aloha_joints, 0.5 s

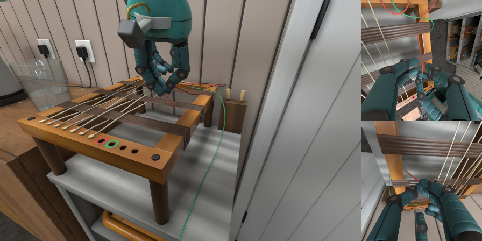R joints 94 18 -63 94 59 -95 3, 470 110 191, 34 10 -94, 4 99 12, 0, tips 0 -6 147, 12 3 147, -12 5 148. L joints 77 46 -37 80 -85 98 -65, 526 113 222, -16 -45 -88, -34 -81 47, 13, tips 0 15 145, 12 -15 147, -12 -15 147. Torso joints 452. Base. Head 12 30. Camera 194 19 280, 85 18 -50, 21 -98 0
[1.345, 0.796, -0.638, 1.403, -1.475, 1.707, -1.136, 0.10, 0.000, 0.015, 0.145, 0.012, -0.015, 0.147, -0.012, -0.015, 0.147, 1.640, 0.322, -1.096, 1.639, 1.031, -1.658, 0.047, 0.00, 0.000, -0.006, 0.147, 0.012, 0.003, 0.147, -0.012, 0.005, 0.148, 0.452, 0.000, 0.000, 0.000, 0.209, 0.524]

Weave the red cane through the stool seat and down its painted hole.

[1.358, 0.819, -0.692, 1.457, -1.408, 1.758, -0.877, 0.10, 0.000, 0.016, 0.146, 0.012, -0.014, 0.147, -0.012, -0.015, 0.147, 1.535, 0.349, -1.067, 1.921, 0.931, -1.621, 0.274, 0.00, 0.000, 0.000, 0.144, 0.012, -0.001, 0.146, -0.012, 0.000, 0.145, 0.451, 0.000, 0.000, 0.000, 0.209, 0.524]
